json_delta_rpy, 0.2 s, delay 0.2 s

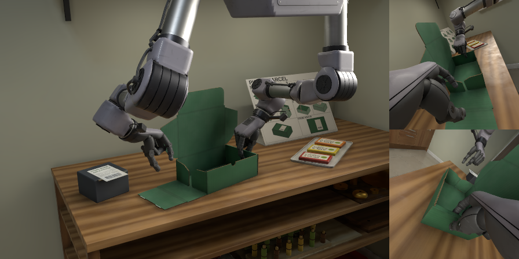R 267 -113 56, 2 7 -100, 9 99 8, 0, tips 14 49 124, 22 68 125, 5 45 63, -12 43 56, -28 40 51. L 236 237 119, -15 -29 -94, -47 86 -19, 29, tips 15 -16 125, 23 -77 126, 5 -43 74, -11 -40 66, -27 -38 60. Base. Camera -748 745 525, 81 -52 -27, -54 -84 -3

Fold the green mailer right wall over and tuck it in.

{"right": {"position": {"x": 0.1, "y": 0.0, "z": 0.9}, "rotation": {"roll": -0.2, "pitch": 0.0, "yaw": -0.5}}, "left": {"position": {"x": -1.8, "y": 8.0, "z": -2.0}, "rotation": {"roll": 3.0, "pitch": -3.7, "yaw": -6.0}, "grip": 0.30}}
